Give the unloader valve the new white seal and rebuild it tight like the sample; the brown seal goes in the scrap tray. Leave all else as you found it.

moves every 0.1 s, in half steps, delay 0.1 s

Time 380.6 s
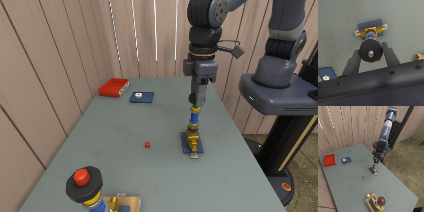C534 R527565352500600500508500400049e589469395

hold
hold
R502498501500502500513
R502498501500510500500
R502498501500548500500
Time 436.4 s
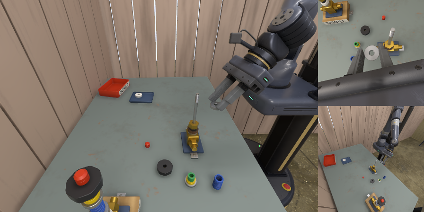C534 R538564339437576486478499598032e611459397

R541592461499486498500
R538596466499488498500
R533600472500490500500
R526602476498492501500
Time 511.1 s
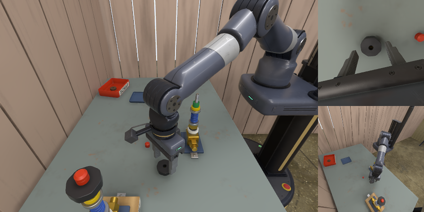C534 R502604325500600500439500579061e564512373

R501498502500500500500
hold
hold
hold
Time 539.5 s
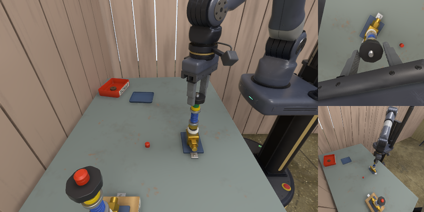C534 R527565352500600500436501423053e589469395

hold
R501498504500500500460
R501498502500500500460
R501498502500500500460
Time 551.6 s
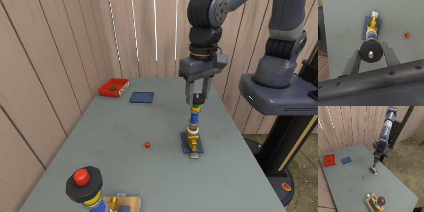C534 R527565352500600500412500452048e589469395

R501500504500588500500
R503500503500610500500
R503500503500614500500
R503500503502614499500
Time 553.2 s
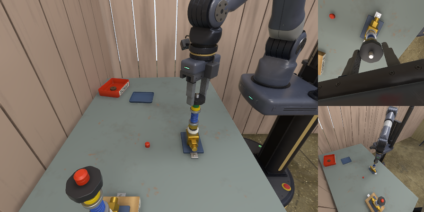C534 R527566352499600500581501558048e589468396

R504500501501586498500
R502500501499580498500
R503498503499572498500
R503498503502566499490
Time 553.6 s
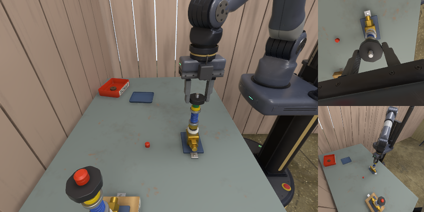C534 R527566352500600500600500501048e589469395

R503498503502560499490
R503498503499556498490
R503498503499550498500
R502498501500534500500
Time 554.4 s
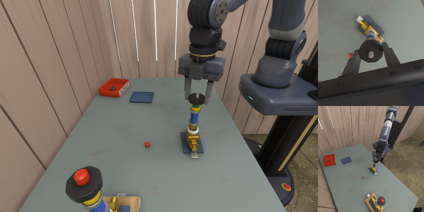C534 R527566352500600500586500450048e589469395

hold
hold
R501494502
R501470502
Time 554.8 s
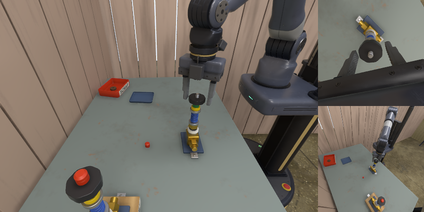C534 R527566352500600500586500448062e589469395

R499444502500496500500
R484440502498470501500
R466450499498438501500
R453472497500412500500
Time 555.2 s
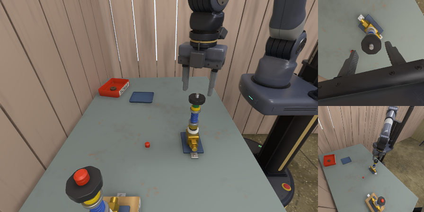C534 R526556352500600500590500456062e591467397

R445494497500398500468
R441516498500392500500
R443532498498390501500
R445548497498390501500
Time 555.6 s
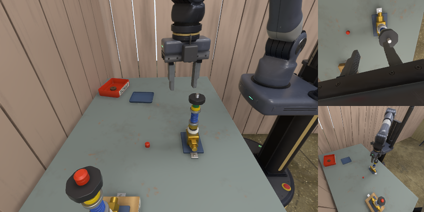C534 R514554351500600500596500527049e583473394

R444562500499390502500
R444578500499392502500
R446590499498394501500
R449598498498402501500
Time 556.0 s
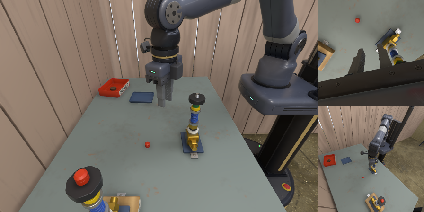C534 R503565350500600500555500583030e572484391

R454600499499410502500
R460600499499420502500
R466600499501430502500
R475588499501448502500
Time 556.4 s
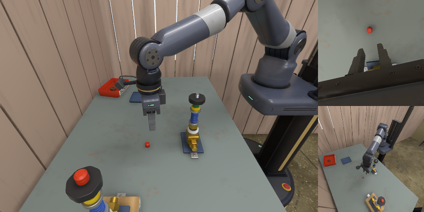C534 R491590349501600500481500598030e561501387

R484564501498466501500
R492532502498484501500
hold
hold
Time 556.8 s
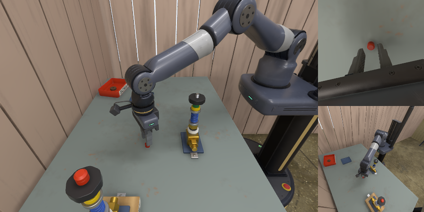C534 R487605349501600500454501589030e555513385

hold
R502522501
R502542501500500500470
R502534501
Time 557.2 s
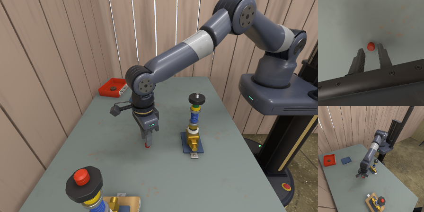C534 R487606349500600500454500589030e555513385

R500508500
hold
hold
hold
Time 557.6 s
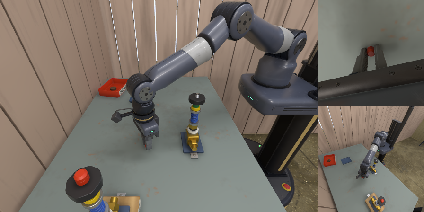C534 R487611349500600500454500589017e554516385

R502494501
R502480501
R503460503
R509434504500498500500
R520414503
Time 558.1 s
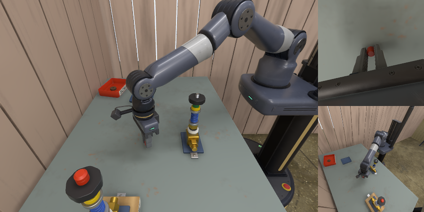C534 R487607349500600500454500589017e555514385

R532406503500498500500
R539406505500498500500
R545408506500496500500
R551410504
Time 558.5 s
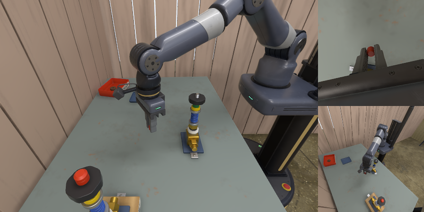C534 R493588349500600500453500588017e562498387

R555414505500496500500
R560418506500494500500
R567420508499494498500
R571428507501494498500
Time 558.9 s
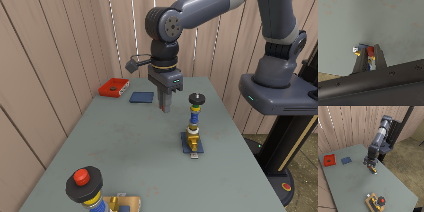C534 R503572350499600500450500587017e573482391

R579438507502492499500
R581452508500492500500
R569478509500494500500
R550502507499496498500
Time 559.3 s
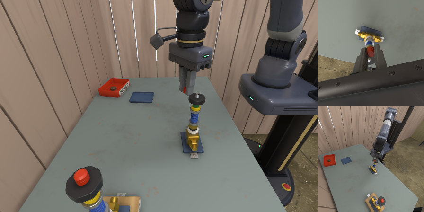C534 R518557351500600500446500584017e587469396

R526508503
R509502502500498500500
hold
hold
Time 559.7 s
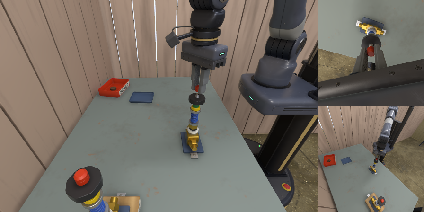C534 R527557352500600500443500582017e592467397

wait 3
R501500504
hold
hold
R501498502
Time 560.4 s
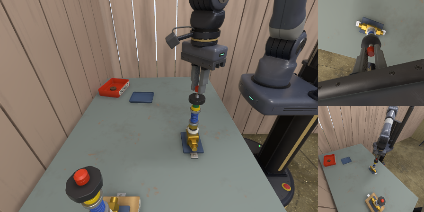C534 R527557352500600500443500582017e591467397

hold
R501502502
R502506501
R502510501
R502512501
R501510504
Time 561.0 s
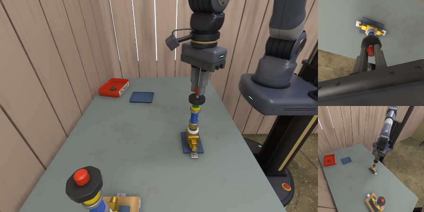C534 R527559352500600500443500582017e591467397

R501504504
hold
hold
R502504501
R502512501
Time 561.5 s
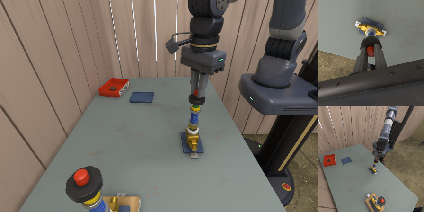C534 R527560352500600500443500582017e591467396

R501514502
R501518502
R501522502
R502524501
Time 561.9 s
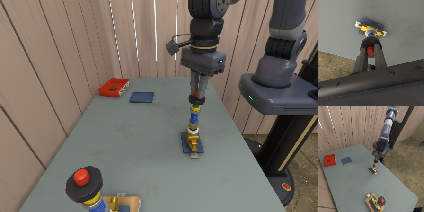C534 R527561352500600500443500582017e590468396

hold
R502524501
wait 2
R502512501
R502504501
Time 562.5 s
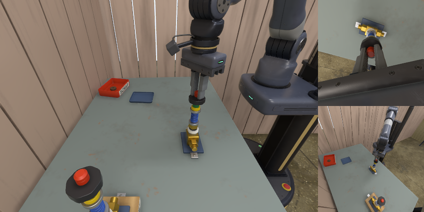C534 R527561352499600500443500582017e590468396

R502498501
R502496501
hold
hold
R502496501499500498519
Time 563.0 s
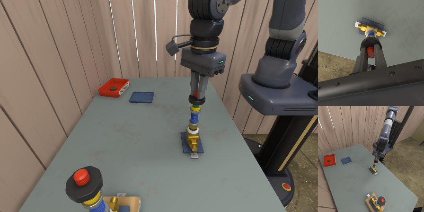C534 R527561352499600500443500582017e591468396

hold
hold
hold
hold
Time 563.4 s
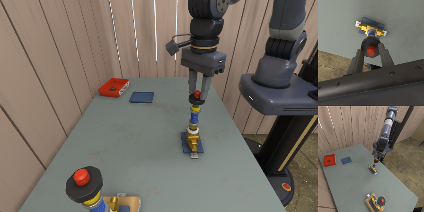C534 R527561352500600500443500582036e590468396

hold
R501486504
R504464505
R512438511500500500534
R526418518
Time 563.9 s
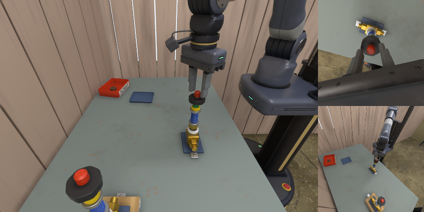C534 R527558352500600500443500582036e591467397

R541414528
R557424540
R563446544500500500500
R555464540
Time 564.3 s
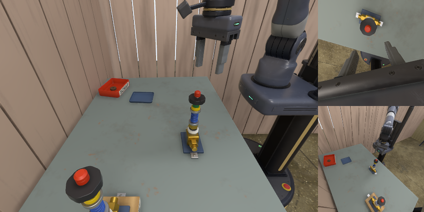C534 R535541358500600500443500582064e602460404

R537482527
R516494512
hold
R501500502
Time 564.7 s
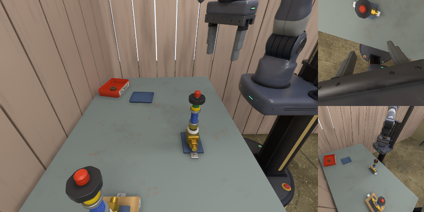C534 R544536364500600500443500582070e611456410

hold
hold
hold
hold
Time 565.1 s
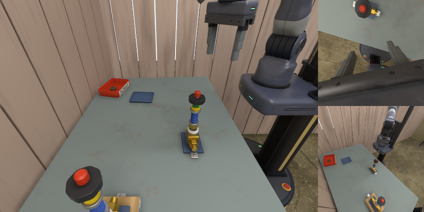C534 R544536364500600500443500582070e611456410

hold
hold
hold
hold
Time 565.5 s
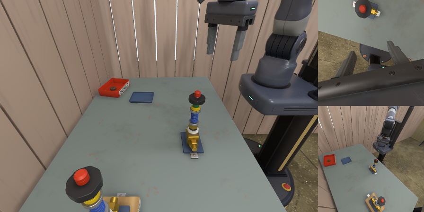C534 R544536364500600500443500582070e611456410

done
